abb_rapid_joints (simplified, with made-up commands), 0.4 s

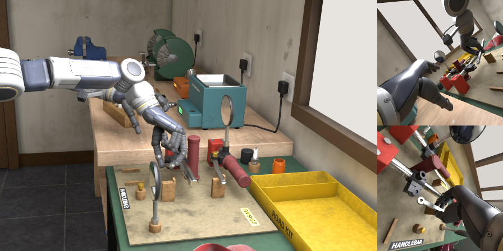R joints -57 55 69 51 -92 -70 41, 555 -80 94, -23 -35 -91, 87 -50 -3, 6, tips 15 36 124, 24 56 126, 6 58 125, -9 40 58, -21 40 52. L joints 44 42 -62 45 -50 59 74, 613 164 125, 39 -59 -71, -39 59 -71, 96, tips 15 12 123, 21 -106 124, 4 -106 125, -13 -107 122, -28 -104 102. Torso joints 718. Base. Camera 110 -1009 544, 45 83 -32, 89 -46 4
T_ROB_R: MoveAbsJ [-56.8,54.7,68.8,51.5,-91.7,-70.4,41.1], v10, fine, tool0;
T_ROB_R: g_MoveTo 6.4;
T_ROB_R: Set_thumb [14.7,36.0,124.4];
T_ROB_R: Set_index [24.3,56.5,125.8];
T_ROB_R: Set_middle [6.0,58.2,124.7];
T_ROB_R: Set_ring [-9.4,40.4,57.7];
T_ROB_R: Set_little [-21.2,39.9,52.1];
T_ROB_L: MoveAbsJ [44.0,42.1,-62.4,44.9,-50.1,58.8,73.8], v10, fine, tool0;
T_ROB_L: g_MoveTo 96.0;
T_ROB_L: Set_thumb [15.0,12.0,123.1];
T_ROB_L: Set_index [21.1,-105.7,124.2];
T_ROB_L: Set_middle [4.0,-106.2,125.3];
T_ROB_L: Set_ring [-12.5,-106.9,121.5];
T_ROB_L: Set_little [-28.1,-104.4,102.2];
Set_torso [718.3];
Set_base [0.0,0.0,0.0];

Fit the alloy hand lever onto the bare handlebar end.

T_ROB_R: MoveAbsJ [-56.1,54.9,68.5,50.6,-91.9,-70.5,41.4], v10, fine, tool0;
T_ROB_R: g_MoveTo 0.0;
T_ROB_R: Set_thumb [15.8,47.4,120.3];
T_ROB_R: Set_index [22.8,50.4,123.6];
T_ROB_R: Set_middle [5.5,53.5,122.4];
T_ROB_R: Set_ring [-10.4,41.6,56.5];
T_ROB_R: Set_little [-21.6,42.0,51.2];
Set_base [0.1,0.1,0.0];
